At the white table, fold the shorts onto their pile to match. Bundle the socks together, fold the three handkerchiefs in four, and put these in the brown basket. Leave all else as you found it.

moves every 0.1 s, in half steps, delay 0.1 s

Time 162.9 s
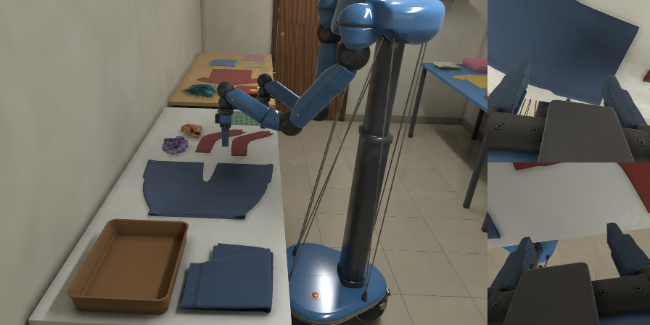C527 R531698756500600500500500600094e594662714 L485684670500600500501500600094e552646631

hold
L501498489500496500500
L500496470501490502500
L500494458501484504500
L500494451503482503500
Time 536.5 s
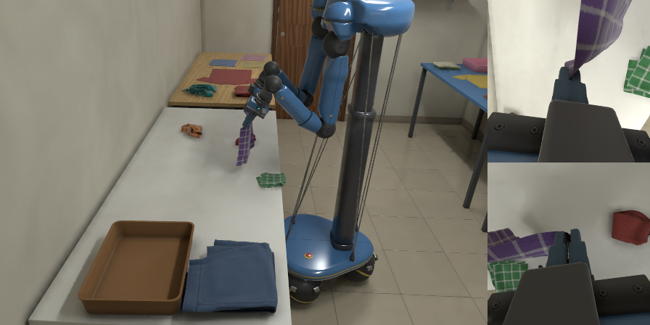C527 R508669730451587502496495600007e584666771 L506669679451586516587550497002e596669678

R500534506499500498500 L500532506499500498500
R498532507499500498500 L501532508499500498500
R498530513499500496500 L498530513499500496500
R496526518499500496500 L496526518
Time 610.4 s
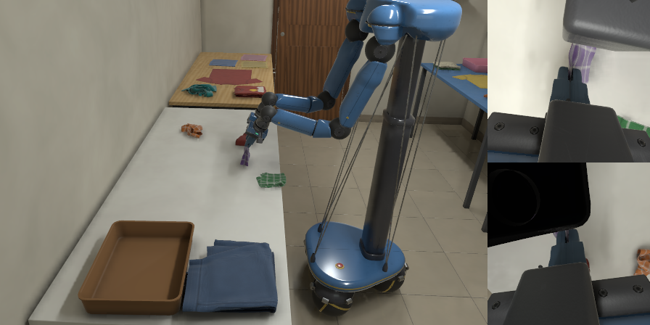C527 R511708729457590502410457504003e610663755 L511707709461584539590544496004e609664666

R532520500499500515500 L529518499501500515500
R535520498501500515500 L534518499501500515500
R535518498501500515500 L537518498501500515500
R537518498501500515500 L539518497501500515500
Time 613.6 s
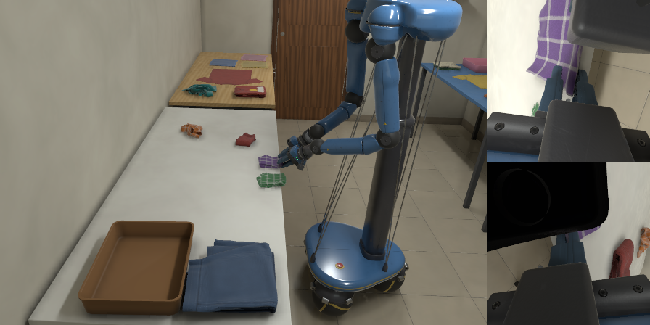C527 R552732727424565503435424503003e652667777 L551731707431560540565576497018e657666647

R499496498 L500496500
R504498501500500500517 L504498499
R513498500 L513498495
R521494499 L521494495500500500504
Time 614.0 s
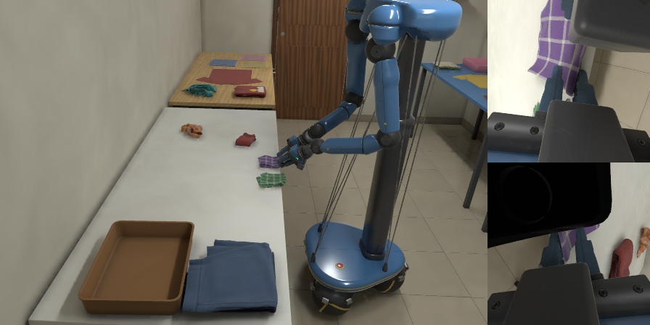C527 R552731727424565503435424503020e652667777 L551730707431560539565576497018e657666647

R527492499 L523492494
R527490499500500500504 L523488492500500500505
R521480499 L517478494
R515470499 L511470496502500499507
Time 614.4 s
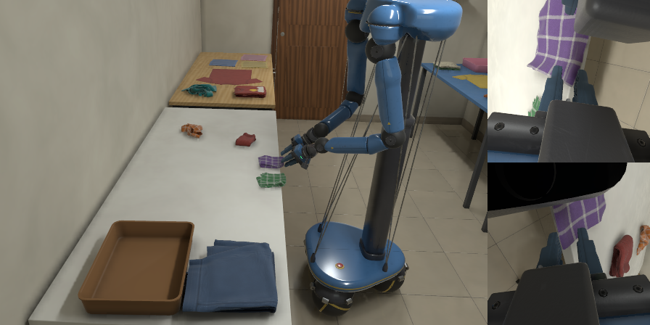C527 R557729727424565503436424503024e654667780 L556728705431560539565576497023e661664644

R508464499 L506466500
R504462501500500500503 L506464498500500500500
R504466501 L504464499
R504468499 L504468499500500500503
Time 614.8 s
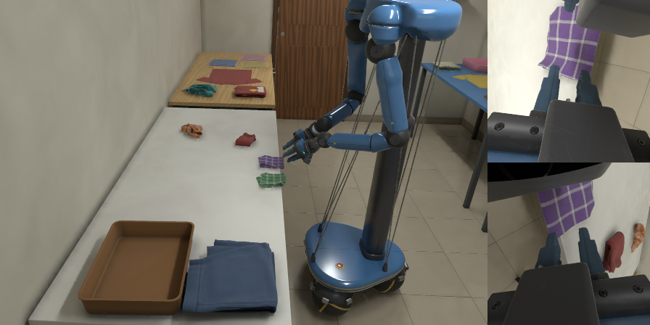C527 R559721727424565503435424503027e656666783 L558720705431560540565576497025e664663642

R504470499 L504472499
R502474499 L504476499
R503486501 L501484502
R500496500
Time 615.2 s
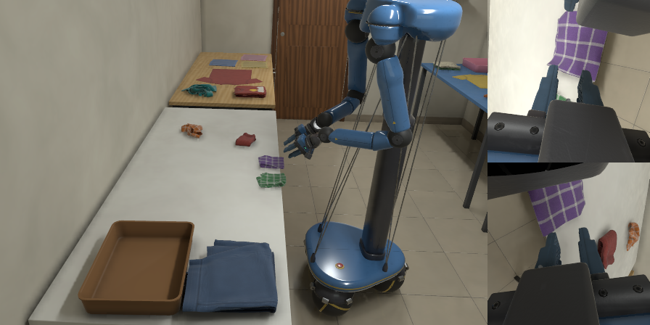C527 R560715727424565503435424503027e657665785 L558714705431560540565576497028e666662641

L500500500
hold
hold
hold
R494494513495506498500 L494494489502496499500
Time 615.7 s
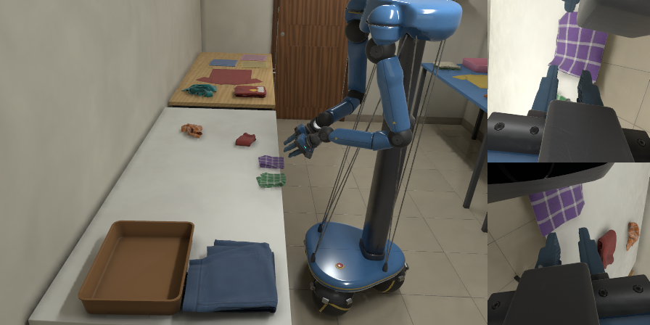C527 R560715727424565503435424503027e657665785 L558714705431560540565576497028e666662641

R487488524490512495503 L490488478505492496500
R486486526487514494500 L490486476507490496500
R486486526485516494500 L490486476507488496500
R484486527485516494500 L489486474505488496500
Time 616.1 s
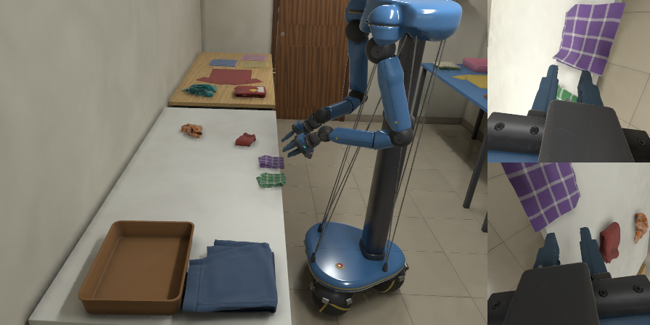C527 R557713731427568504433427515030e659665783 L556712701430560538567574504028e668662643

R483486529485516494500 L487484473505490496500
R481484530485516493500 L486484471506488494500
R481484532485518493500 L488484470506488494500
R481484532483518493500 L487482468507488496500
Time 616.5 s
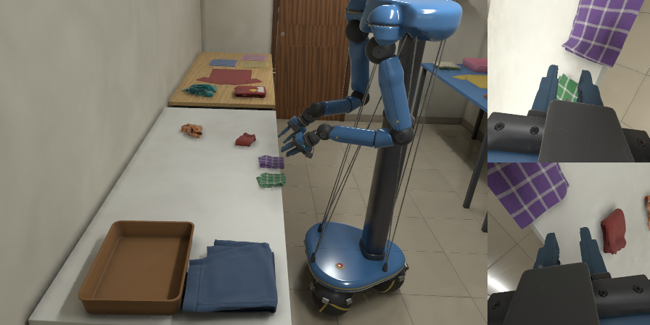C527 R553710738431572504433433531030e661666780 L554708694429562534569571514028e669662646

R479484532483518493500 L485482467509486495500
R480480534482520491500 L485482467508484493500
R478482535482520491503 L486482465508484493500
R477482537480522492500 L485480463508486493500
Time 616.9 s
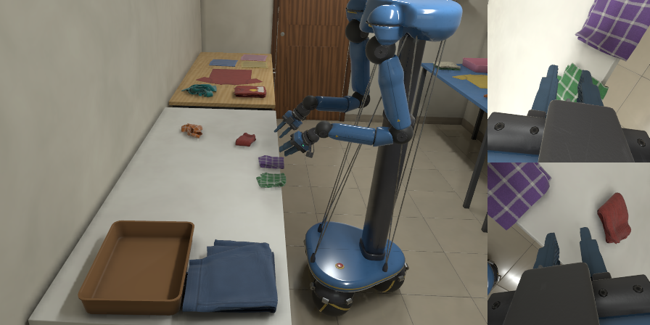C527 R549706745436577504435443550030e660666775 L551704687429563531570567526028e670662650

R476484540480522490500 L483480463509486495500
R472488548482524491500 L485480461508484493500
R469492551485526493500 L486480458508484493500
R466498556485530493500 L486482458510486492500
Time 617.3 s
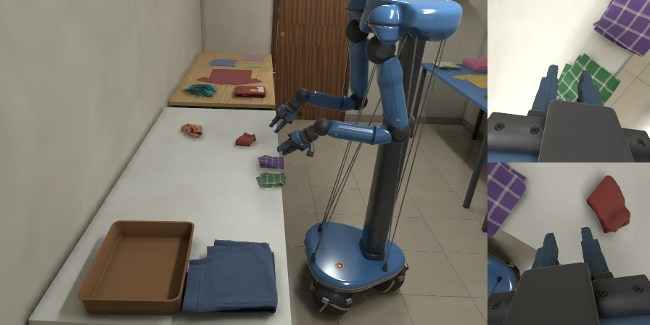C527 R543703755442581503442456568033e655667770 L547700678429565527570561538028e669663655

R465504558487530492500 L488482458513486489500
R464506561487530494500 L488482458513486489500
R463506564487530494500 L490484457513488489500
R462506562487532494500 L490484457512488492500
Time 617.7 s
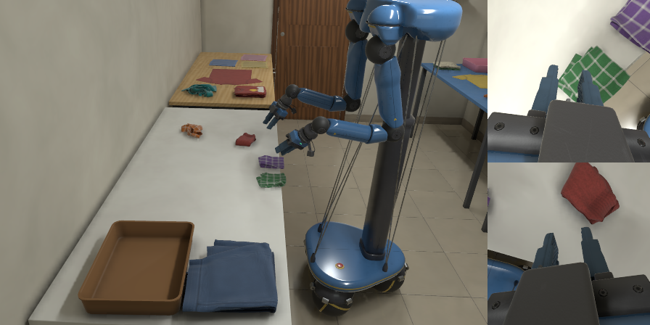C527 R535704768447585507457467584033e646669767 L545696669431568526569551551028e665664661

R462504562489530493500 L491484456512488492500
R466504560489528493500 L490484457511488490500
R467504558489530493500 L490486459511488490500
R466506556489528493500 L491486461511488490500
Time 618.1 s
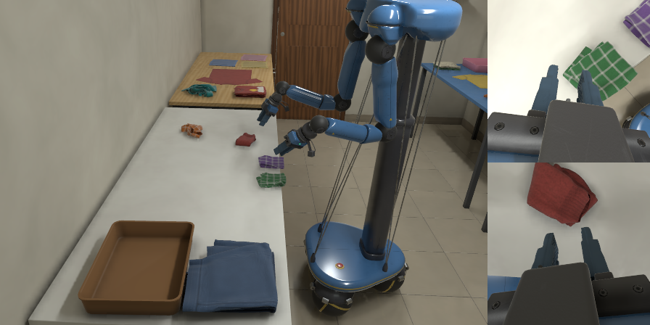C527 R527705782454588510476477595033e633668767 L542692660434570526568541561028e658666664

R468506553490526495500 L491486463512490492500
R469504551490526495500 L491486463512490492500
R470504548490526495503 L492486465510490492500
R472504548490524495500 L493488467510490492500
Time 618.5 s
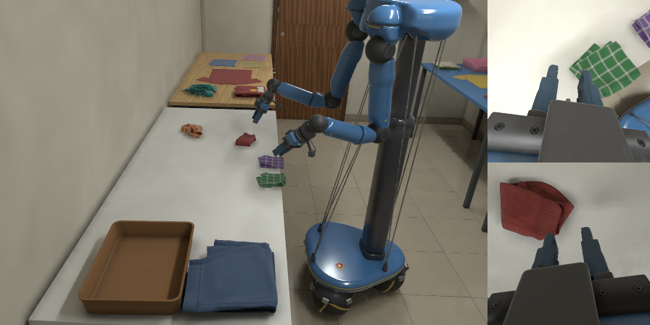C527 R520706794460591511496486599033e622667770 L541689651436572528565530570028e651668664

R474502547490522495500 L493488468510490492500
R474502543492520494500 L493488468510492492500
R476504540492520496500 L494490470508492493500
R476504540492520496500 L492490471508492493500
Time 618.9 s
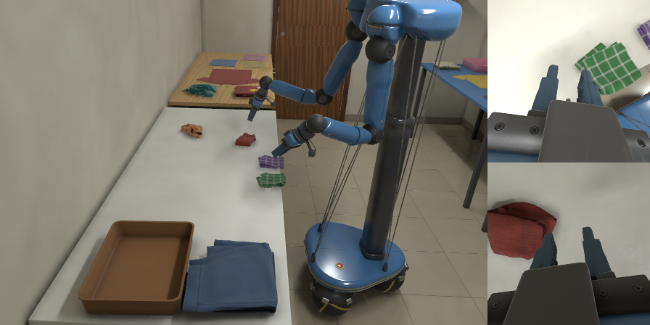C527 R514708804466593510512494599036e611663775 L539687644438573529561521576028e644668662

R477502537492520496500 L495488472508492493500
R477502537492520496500 L495488474508492493500
R480502534492518496500 L494490477506494494500
R488500521 L497494484503496497500
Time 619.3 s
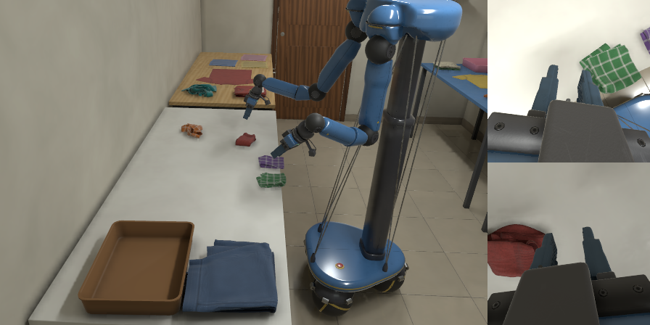C527 R508708812470595509527499596036e602659780 L538685638441574530557513581028e638669659

hold
R500498500500500500500
hold
hold
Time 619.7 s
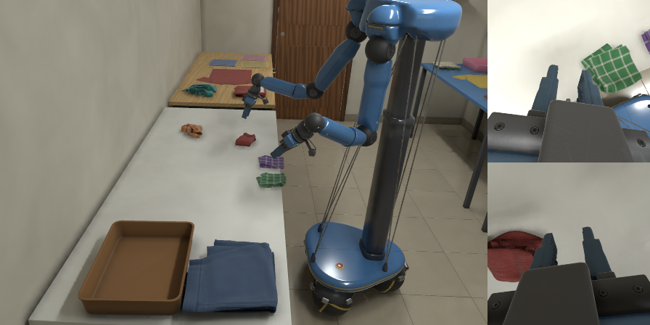C527 R507708814471595509529500596036e599657781 L537684637441575530556512582028e636669658

B502497502
B507493505
B513488509
B519483512
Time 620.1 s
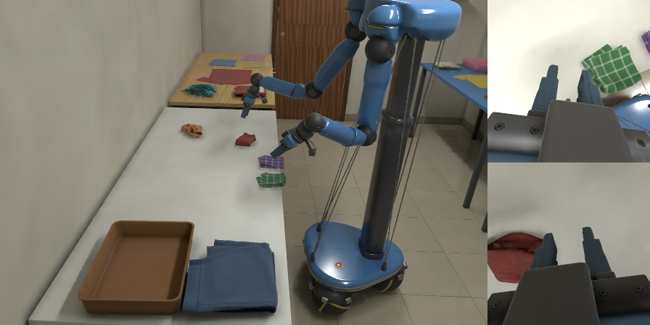C527 R505708814471595509528500596036e598657782 L537684637440575530556512582028e635669659

B523478515
B527475518
B530472520
B533469522
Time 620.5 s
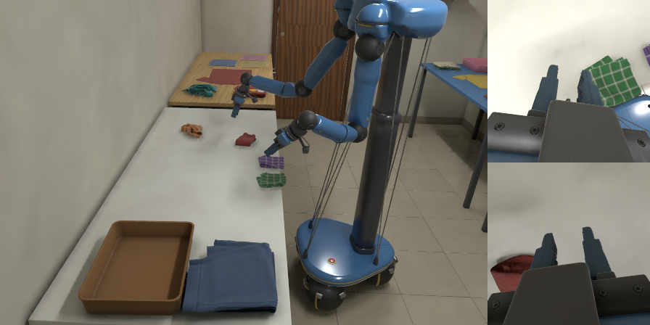C527 R489708817470595507524500597036e585657789 L530684642439575526551512585028e628669668

B535467523
B536467524
B536467525
B536467525
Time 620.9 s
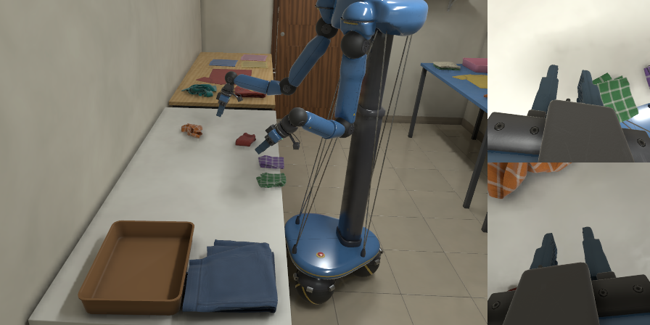C527 R467708819470595505517500599036e565657798 L520684648437575522545512588028e616669680

B535467523
B533469522
B530472520
L502500499 B526476518
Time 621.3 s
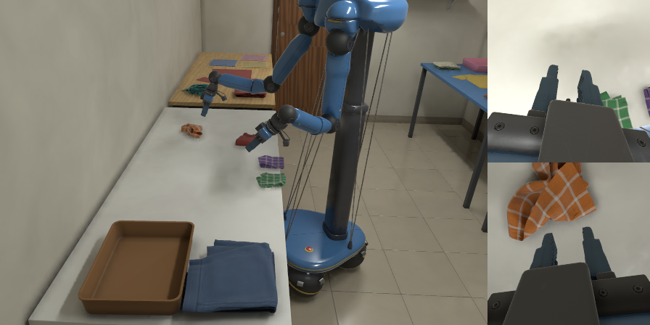C527 R444709820470595503509500600036e543657806 L510684653436575517539512591028e603669692

B522479515
B518483512
B513487509
B507493506
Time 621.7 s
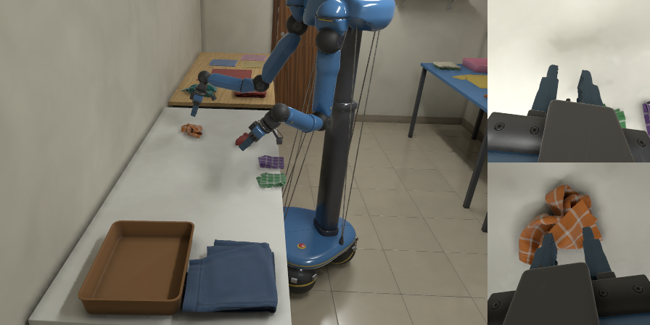C527 R431709819470595501505500600036e529657810 L503684655435575515535512593028e594669699

B503497502
R506496498
hold
hold
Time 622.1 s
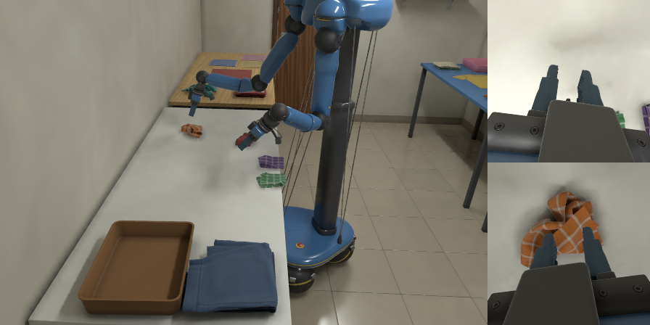C527 R429709819470595501504500600036e526657811 L503684655435575514534512593028e593669701

hold
hold
hold
hold
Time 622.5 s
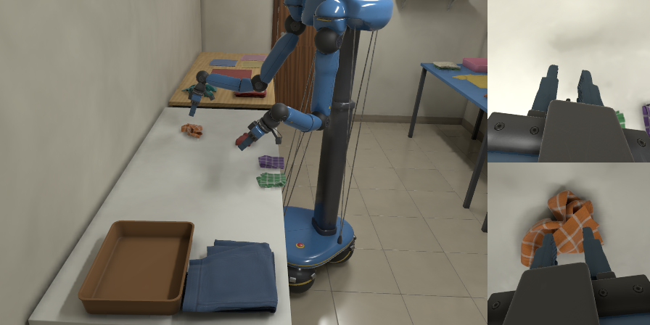C527 R429709819470595501504500600036e526657811 L502684655435575514534512593028e593669701

hold
R507502483499508496500
R514508468499514490500
R517512458498518488500
